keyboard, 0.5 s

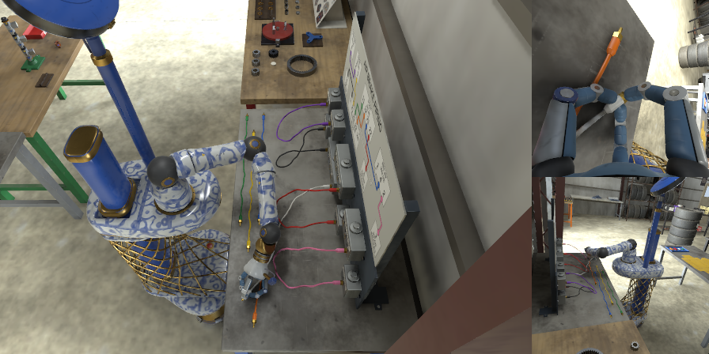R -109 1288 409, -36 64 -68, -92 -38 12, 14, tips 0 -14 130, 15 6 132, -13 8 131. Base. Camera 1305, -2 81 59, 100 3 0

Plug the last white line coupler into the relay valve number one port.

> r15 s1 k2 q5 j2 x13 thumb 0 -1 1 index 2 1 2 middle -1 0 1
